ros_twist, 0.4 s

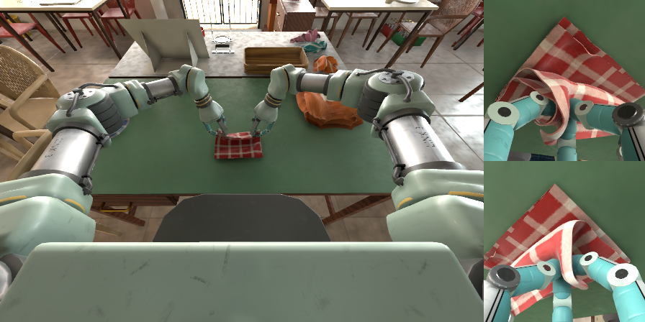R 560 -56 862, -15 34 -93, -95 -32 4, 0, tips 0 -8 144, 10 3 144, -6 1 143. L 558 80 863, -15 -35 -93, 95 -32 -3, 0, tips 0 8 142, 9 -3 142, -6 -1 141. Base. Head 0 58. Camera 97 0 1389, 52 0 -85, 0 -100 0

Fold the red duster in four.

right_twist: {linear: {x: -0.081, y: -0.005, z: 0.058}, angular: {x: 0.01, y: -0.09, z: -0.02}}
right_gripper: {position: 0.034}
right_thumb: {thumb_x: 0.000, thumb_y: 0.000, thumb_z: 0.000}
right_index: {index_x: 0.000, index_y: 0.000, index_z: 0.000}
right_middle: {middle_x: 0.000, middle_y: 0.000, middle_z: 0.000}
left_twist: {linear: {x: -0.084, y: -0.007, z: 0.059}, angular: {x: 0.02, y: -0.07, z: 0.03}}
left_gripper: {position: 0.022}
left_thumb: {thumb_x: 0.000, thumb_y: 0.000, thumb_z: 0.000}
left_index: {index_x: 0.000, index_y: 0.000, index_z: 0.000}
left_middle: {middle_x: 0.000, middle_y: 0.000, middle_z: 0.000}
cmd_vel: {linear: {x: 0.000, y: 0.000}, angular: {z: 0.000}}
head: {pan: 0.00, tilt: 0.00}
